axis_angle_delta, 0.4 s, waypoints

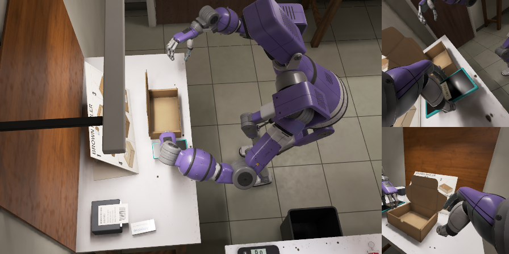R 481 -189 173, 25 57 -79, 92 12 38, 49, tips 15 15 124, 21 79 125, 4 79 125, -12 80 122. L 543 192 62, 0 0 -100, -6 100 0, 67, tips 15 -7 124, 24 -88 125, 6 -89 125, -10 -42 57. Base. Camera 554 836 1614, -6 -43 -90, -100 8 3

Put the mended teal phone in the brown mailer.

right position: 0.0 0.0 0.0; gripper: 5.0; thumb: 0.0 -0.1 0.0; index: 0.0 0.0 0.0; middle: 0.0 0.0 0.0; ring: 0.0 0.0 0.0
left position: -1.9 -1.8 4.1; rotation: -0.01 0.01 1.00 17.5; gripper: 5.2; thumb: 0.1 -1.8 -0.1; index: 0.0 0.9 0.0; middle: 0.0 0.9 -0.1; ring: 0.0 0.0 0.0
base: 0.0 0.0 0.0
